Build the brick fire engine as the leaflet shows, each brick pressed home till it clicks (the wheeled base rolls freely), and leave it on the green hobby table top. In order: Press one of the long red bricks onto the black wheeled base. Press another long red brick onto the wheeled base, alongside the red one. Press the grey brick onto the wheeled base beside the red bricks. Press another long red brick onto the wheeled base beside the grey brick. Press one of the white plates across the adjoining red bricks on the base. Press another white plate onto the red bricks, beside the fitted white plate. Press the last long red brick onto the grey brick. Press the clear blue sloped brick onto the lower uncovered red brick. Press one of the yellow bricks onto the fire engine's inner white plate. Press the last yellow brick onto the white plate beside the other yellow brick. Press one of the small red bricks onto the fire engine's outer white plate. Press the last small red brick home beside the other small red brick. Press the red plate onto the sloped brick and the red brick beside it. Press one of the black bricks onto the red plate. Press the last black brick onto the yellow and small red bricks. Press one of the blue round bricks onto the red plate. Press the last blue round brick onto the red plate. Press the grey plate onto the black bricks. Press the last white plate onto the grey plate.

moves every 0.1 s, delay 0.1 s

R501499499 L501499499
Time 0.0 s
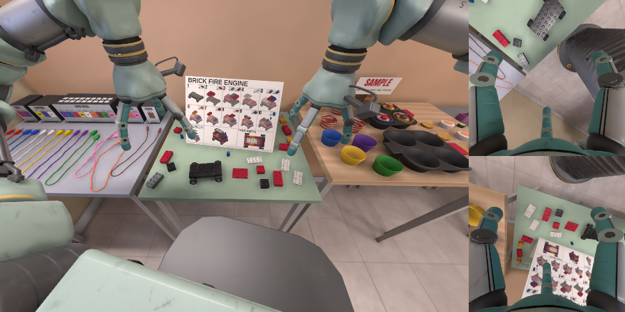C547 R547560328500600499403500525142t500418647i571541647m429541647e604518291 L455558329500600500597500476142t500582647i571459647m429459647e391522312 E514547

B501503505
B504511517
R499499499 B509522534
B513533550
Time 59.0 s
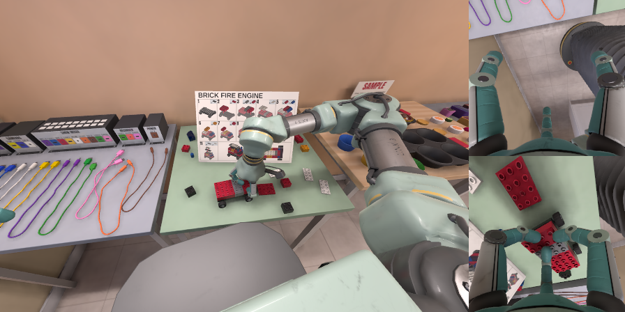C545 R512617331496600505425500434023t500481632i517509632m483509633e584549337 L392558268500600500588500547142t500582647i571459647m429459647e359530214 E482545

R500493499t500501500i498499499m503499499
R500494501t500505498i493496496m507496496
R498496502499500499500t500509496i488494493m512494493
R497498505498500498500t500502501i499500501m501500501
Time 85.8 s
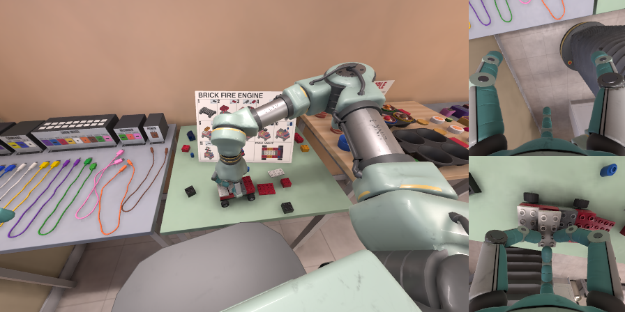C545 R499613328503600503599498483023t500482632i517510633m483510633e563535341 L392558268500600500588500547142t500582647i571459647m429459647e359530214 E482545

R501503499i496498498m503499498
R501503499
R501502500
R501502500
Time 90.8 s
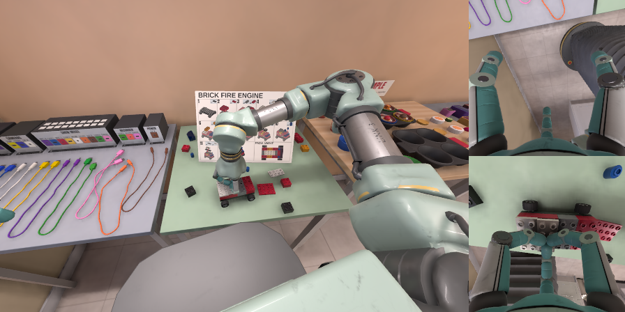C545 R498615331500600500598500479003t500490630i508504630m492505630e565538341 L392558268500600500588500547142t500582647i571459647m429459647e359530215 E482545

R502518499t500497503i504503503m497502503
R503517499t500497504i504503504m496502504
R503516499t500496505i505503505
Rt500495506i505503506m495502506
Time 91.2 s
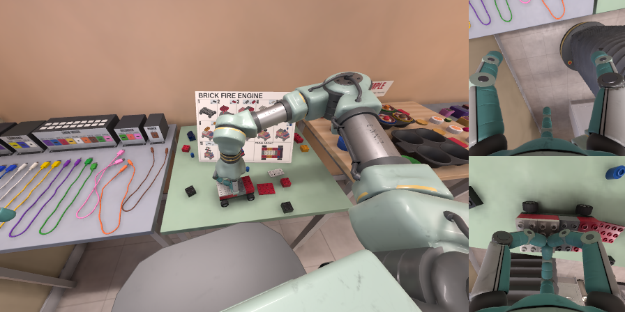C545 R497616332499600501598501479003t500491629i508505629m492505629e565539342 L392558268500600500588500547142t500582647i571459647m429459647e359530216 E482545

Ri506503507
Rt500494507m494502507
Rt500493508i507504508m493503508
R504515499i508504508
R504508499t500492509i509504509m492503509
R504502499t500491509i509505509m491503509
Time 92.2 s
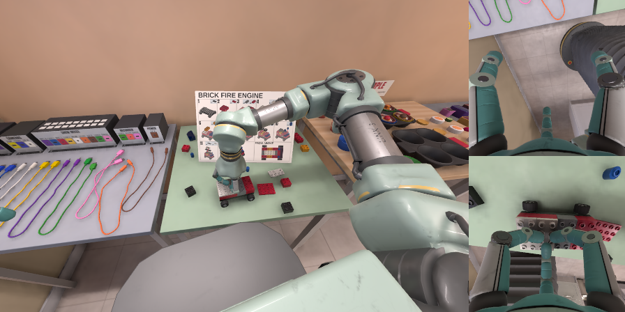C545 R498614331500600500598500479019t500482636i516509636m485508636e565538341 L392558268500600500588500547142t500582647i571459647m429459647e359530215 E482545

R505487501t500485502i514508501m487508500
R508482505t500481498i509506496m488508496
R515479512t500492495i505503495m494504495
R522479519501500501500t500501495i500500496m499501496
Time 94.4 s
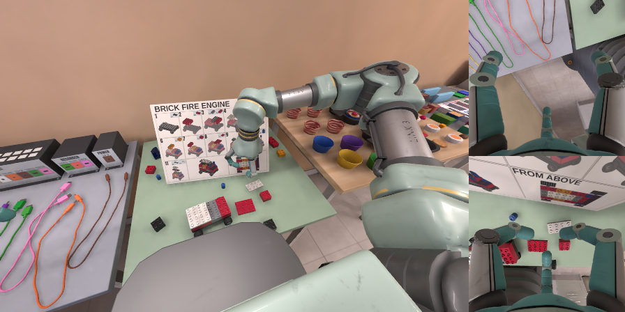C546 R510607341499600500598501479044t500470633i526515633m474515632e579532332 L392558266500600499588501547142t500582647i571459647m429459647e358530210 E482545

hold
hold
hold
hold
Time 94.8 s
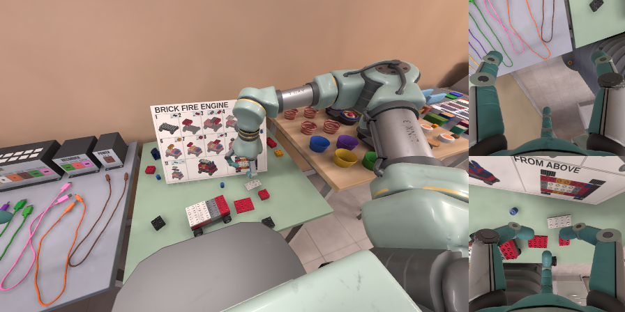C545 R510605343499600501598501479044t500470633i526515633m474515632e580533338 L392558268500600501588499547142t500582647i571459647m429459647e359530216 E482545

hold
hold
hold
hold
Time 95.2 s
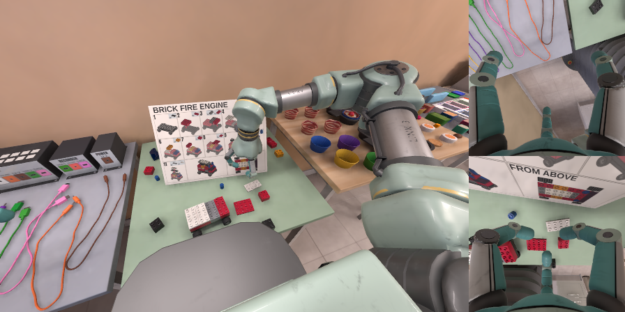C545 R510606342499600501598501479044t500470633i526515633m474515632e579533336 L392558267500600500588500547142t500582647i571459647m429459647e359530214 E482545

hold
hold
R508494501500504500500t500498500i502501500m498501500 L499502497
R516488502500509500500t500495505i509505510m491505510 L497507493500499500500
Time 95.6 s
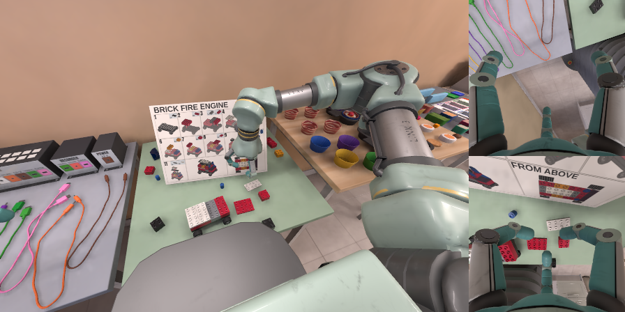C545 R510606342499600501598501479044t500470633i526515633m474515632e580533336 L392558268500600500588500547142t500582647i571459647m429459647e359530214 E482545

R532486506500518500500t500486513i514508514m486508514 L492516487500497500500
R547488510499526500500t500483513i511506510m489506510 L488524482500495500500
R563493514498535500500i508505505m492504505 L485530478500495500500
R571496519498541500500t500493503 L485530477500495500500
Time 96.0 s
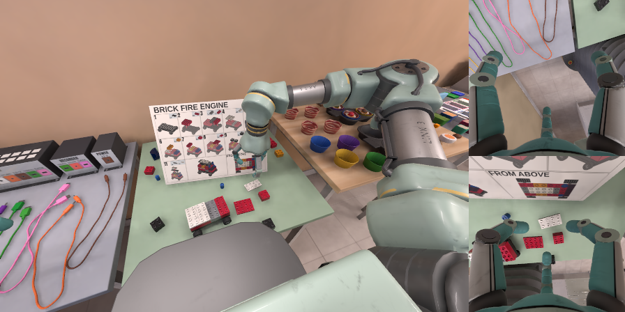C545 R521602345499600500591501459076t500454646i539522645m460523645e592532331 L389564264500600500586500550142t500582647i571459647m429459647e358537207 E482545

R572498526498544500500t500498500 L489524481500496500500
R567499534498545500500t500500499 L493517486500497501500
R558500546499545500500 L496508493
R548500557499545500500
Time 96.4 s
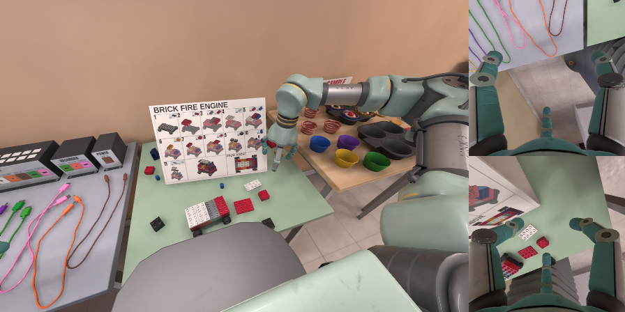C545 R544602354498600498559499419082t500451647i542524647m457524647e607536322 L385572258500600500584500554142t500582647i571459647m429459647e358544200 E482545

R537502566499545500500
R526504571499543501500
R512511570500533501500 L500499499
R499518566500522500500
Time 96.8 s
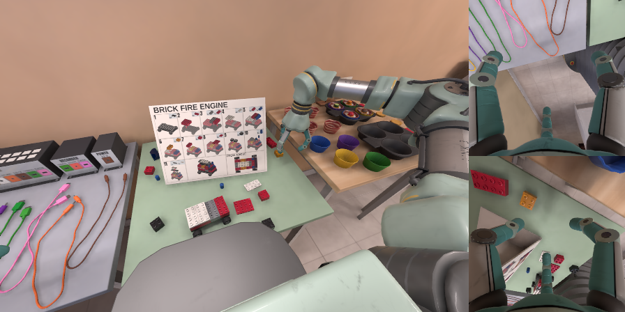C545 R556603376496600497511498401082t500451647i542524647m457524647e603539326 L384573257500600500584500554142t500582647i571459647m429459647e358544200 E482545

R482526557501511500500
R469531549
R461532538
R462529528
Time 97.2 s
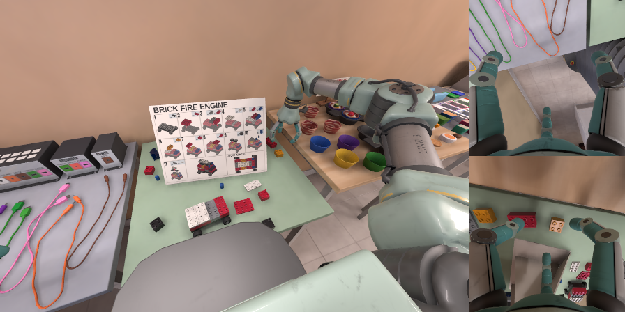C545 R551612396496600497496497400082t500451647i542524647m457524647e584545336 L384573257500600500584500554142t500582647i571459647m429459647e358544199 E482545

R472521517
R484513508
R494506503
hold
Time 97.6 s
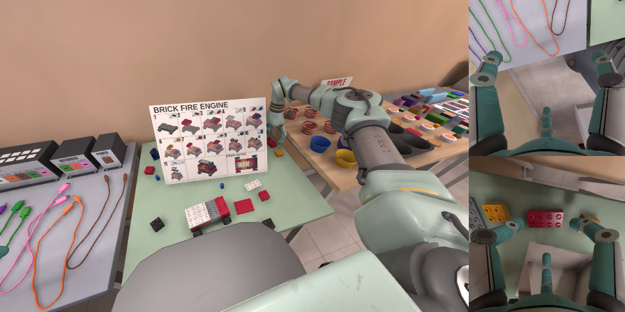C545 R542619402496600498497498400082t500451647i542525647m457524647e575549340 L385573257500600500584500554142t500582647i571459647m429459647e359544199 E482545

R500501499
hold
hold
hold
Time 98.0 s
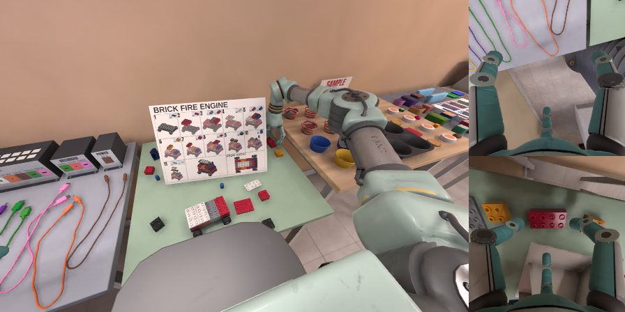C545 R542620402496600498497498400082t500451647i542525647m457524647e575550340 L384573257500600500584500554142t500582647i571459647m429459647e359544199 E482545

hold
hold
hold
L502499499
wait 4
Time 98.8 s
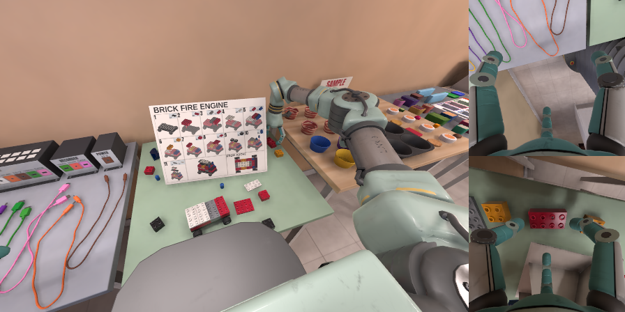C545 R542620402496600498497498400082t500451647i542525647m457524647e575549340 L385573257500600500584500554142t500582647i571459647m429459647e359544199 E482545

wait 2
R501501499
R501505498499500500500
R501511498
R500515498
R501515498
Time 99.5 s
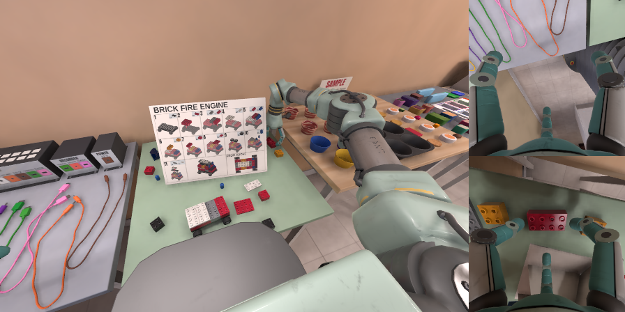C545 R542623402496600497497497400082t500451647i542525647m457524647e574551340 L385573257500600500584500554142t500582647i571459647m429459647e359544199 E482545

R501511499t500504500i496498500m504498500
R501505499t500505500m505498500
Rt500505499i496498499m505498499
Rt500505497i496497497m504498497 L500498499
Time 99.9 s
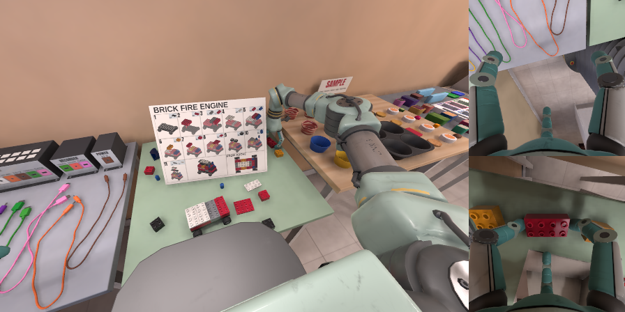C545 R542626402496600498497497400074t500455647i539523647m462522646e574553340 L385573257500600500584500554142t500582647i571459647m429459647e359544199 E482545

Rt500502500i497498500m503498500
Rt500502500i496497500m503498500
R502498498t500505499i494496499m504498499
R505493494500496500500m503498499
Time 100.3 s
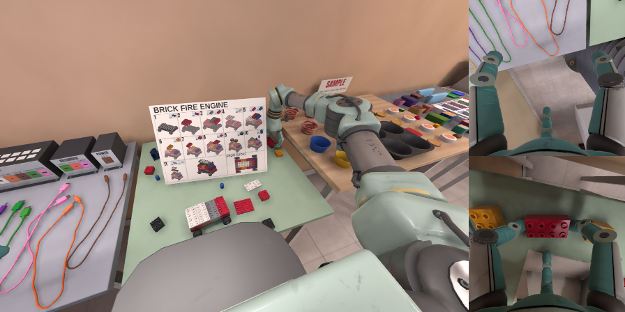C545 R542626402496600498497497400069t500457646i537523646m466520645e574553340 L385573257500600500584500554142t500582647i571459647m429459647e359544199 E482545

R511486489500490500500i496495499
R521472478500480500500
R529461467500469500500
R532455453500459500500e555463474
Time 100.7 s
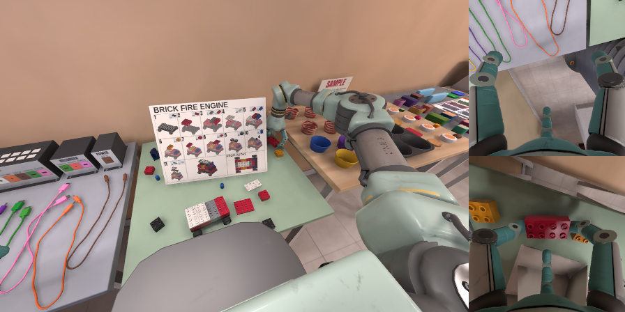C545 R548619396497600497516498401067t500457645i537523646m467519645e584548337 L385573257500600500584500554142t500582647i571459647m429459647e359544199 E482545

R529456442500452500500e556465469
R519467433500449500500 L501499499
R507479429500448500500
R491490429499447500500
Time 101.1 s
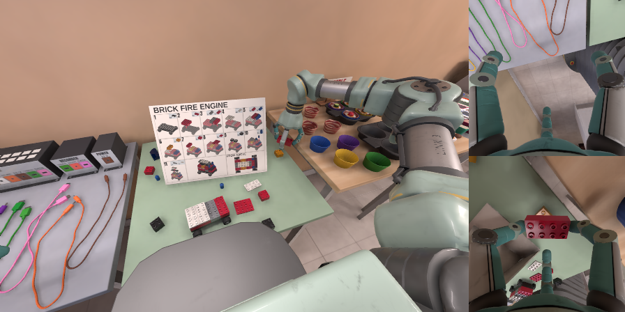C545 R555607376499600497567498425067t500457645i537523646m467519645e602538326 L385573257500600500584500554142t500582647i571459647m429459647e358544200 E482545

R478496432499447500500
R465498437499447500500
R455499441499447500500
R447499447499447500500i497494499
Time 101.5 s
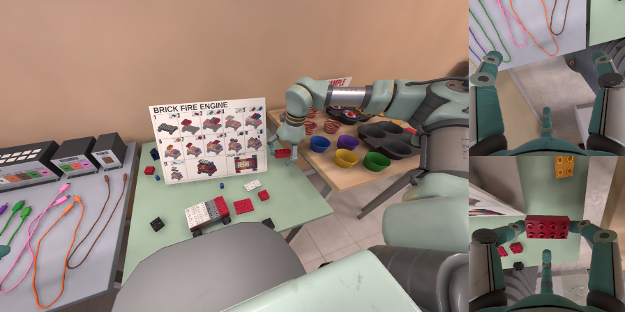C545 R545606354501600496597498478067t500457645i537523646m467519645e606536323 L385573258500600500584500554142t500582647i571459647m429459647e358544200 E482545

R443499450500447500500
R441499453500447500500
R440499454500447500500
R440499455499448500500e438485525
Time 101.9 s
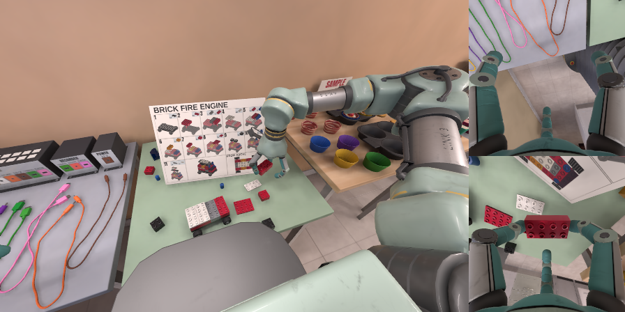C545 R526606338504600498592497539067t500457645i537523646m467519645e592532331 L385573257500600500584500554142t500582647i571459647m429459647e359544200 E482545

R440499455499448500500e433487523
R440499456499448500500e429489520
R441499456499448501500e426491515
R445501459499452501500
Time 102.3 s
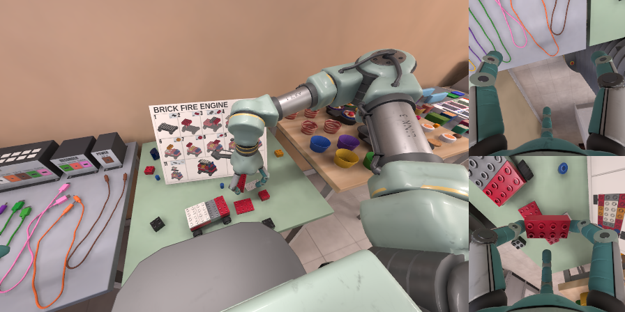C545 R505606324505600500553497585067t500457645i538523646m467519645e568527338 L385573257500600500584500554142t500582647i571459647m429459647e359544200 E482545

R452502464499458501500
R464506473500468501500
R476508482500478501500
R488509490500488501500
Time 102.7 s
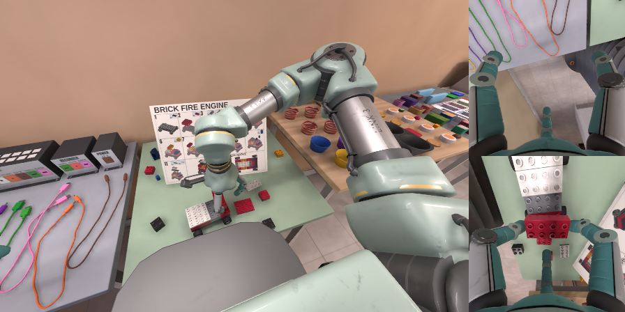C545 R491608314505600502513498599067t500457645i538523646m467519645e550526340 L385573257500600500584500554142t500582647i571459647m429459647e359544200 E482545

R496507496
R500504499
hold
hold
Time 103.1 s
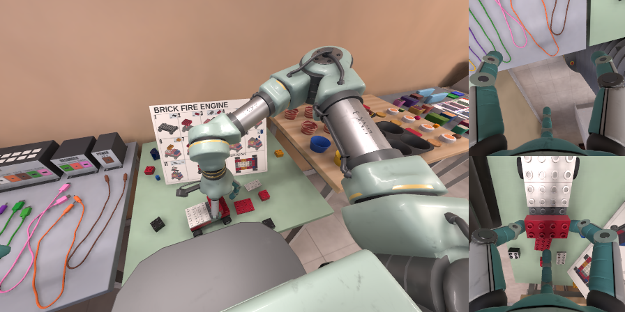C545 R490610313504600502508498600067t500457645i538523646m467519645e547528340 L385573257500600500584500554142t500582647i571459647m429459647e359544200 E482545

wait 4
R498499498500500501500
R495498497
R495498496
R497498498500500501500
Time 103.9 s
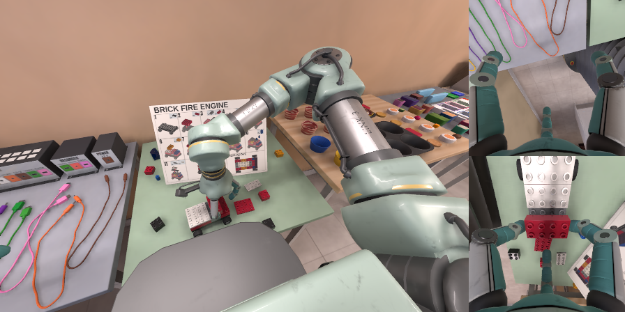C545 R489610312503600502508498600067t500457645i538523646m467519645e546528340 L385573257500600500584500554142t500582647i571459647m429459647e359544200 E482545

R500499499
hold
hold
hold
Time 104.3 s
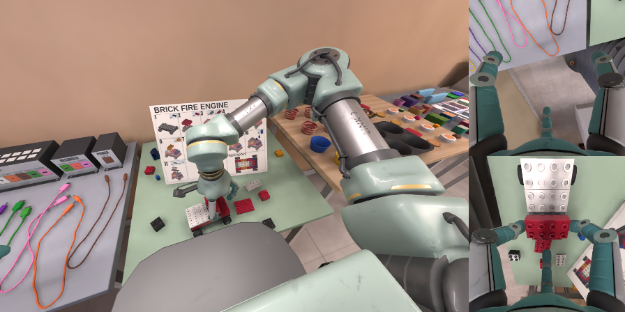C545 R488610312503600502508498600067t500457645i538523646m467519645e546528340 L385573257500600500584500554142t500582647i571459647m429459647e359544200 E482545

hold
R501501499500499500500
R501502499
R501504499
R501504499
